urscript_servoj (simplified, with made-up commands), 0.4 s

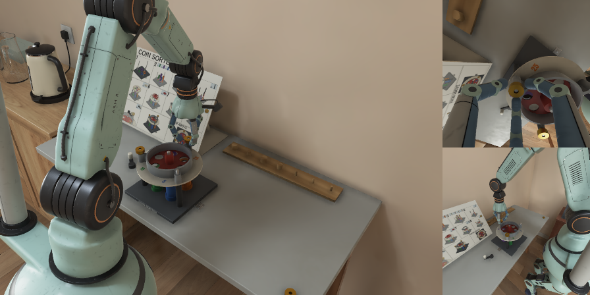R joints -15 17 112 -2 43 -167, 416 115 157, 0 1 -100, -100 -5 0, 35, tips 0 -25 147, 22 13 146, -22 13 147. Torso joints 280. Base. Camera -310 -558 847, 64 48 -59, 61 -79 1
servoj([-0.2591, 0.3033, 1.9560, -0.0354, 0.7557, -2.9116])
rq_move(193)
set_thumb([0.000, -0.025, 0.147])
set_index([0.022, 0.013, 0.146])
set_middle([-0.022, 0.013, 0.147])
set_torso([0.280])
set_base([0.000, 0.000, 0.0000])

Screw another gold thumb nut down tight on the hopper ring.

servoj([-0.2588, 0.3030, 1.9565, -0.0351, 0.7550, -2.8752])
rq_move(213)
set_thumb([0.000, -0.019, 0.147])
set_index([0.018, 0.011, 0.146])
set_middle([-0.017, 0.010, 0.146])
set_base([0.000, 0.000, -0.0001])
